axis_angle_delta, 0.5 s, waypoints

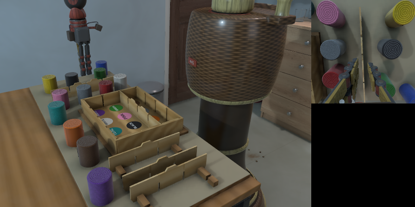R 600 -208 882, 0 0 -100, 17 -98 0, 22. Base. Camera 757 877 1257, -36 -81 -45, -91 41 0

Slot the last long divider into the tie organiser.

position: 0.1 0.1 -8.4
base: 0.0 0.0 0.0
